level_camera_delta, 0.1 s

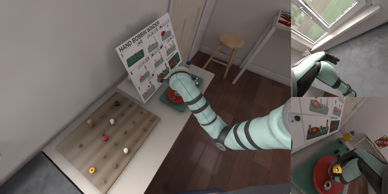R 179 553 461, 0 100 0, 56 0 83, 22, tips 12 21 104, 20 56 105, 4 56 105. L -112 294 -304, 0 100 0, 100 0 8, 81, tips 13 10 103, 18 -89 104, 3 -90 105. Base. Camera 612, 2 79 61, 100 -3 0

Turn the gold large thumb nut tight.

R500500500500523500485t505531487i498486495m500486494 L500500500 B500500500
